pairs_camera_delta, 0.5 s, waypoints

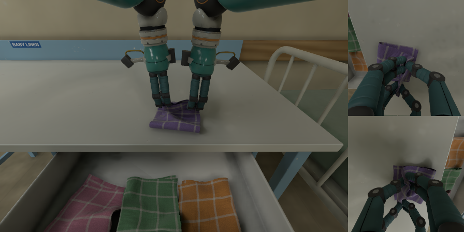R 53 -31 423, -8 83 56, 0 56 -83, 0, tips 0 -6 143, 12 6 145, -12 7 145. L -27 -41 434, 10 83 55, 0 -56 83, 0, tips 0 7 143, 12 -8 145, -12 -8 145. Base. Head 0 34. Camera 1058, 0 -83 -56

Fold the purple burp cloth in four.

R: position x=+0 y=+10 z=+17 rotation rx=+0.2 ry=+0.1 rz=+0.0 thumb thumb_x=+0 thumb_y=+5 thumb_z=-2 index index_x=+0 index_y=-5 index_z=-2 middle middle_x=+0 middle_y=-5 middle_z=-2 | L: position x=+0 y=+10 z=+18 rotation rx=+0.3 ry=-0.1 rz=+0.0 grip=+1 thumb thumb_x=+0 thumb_y=-4 thumb_z=-1 index index_x=+0 index_y=+4 index_z=-1 middle middle_x=+0 middle_y=+4 middle_z=-1 | base forward=+0 left=+0 turn_left=+0.0
